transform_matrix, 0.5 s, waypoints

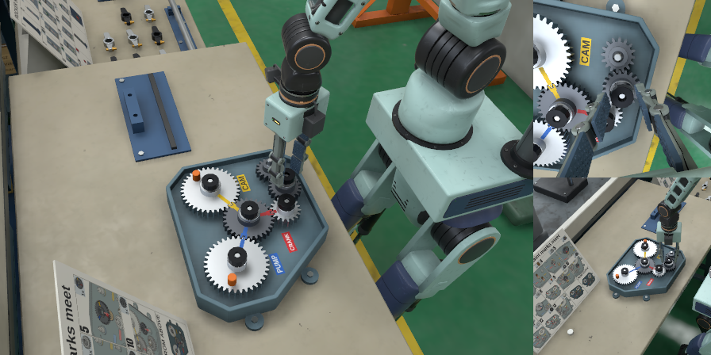R 299 -32 101, 0 0 -100, -91 -41 1, 40. Base. Camera 605 551 828, -27 -60 -75, -94 34 7
matrix: 0.414 -0.910 -0.005 0.299 -0.910 -0.414 -0.003 -0.032 0.001 0.006 -1.000 0.101; gripper: 0.040
base: 0.000 0.000 0.000

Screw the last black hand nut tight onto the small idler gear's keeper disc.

gripper: 0.018
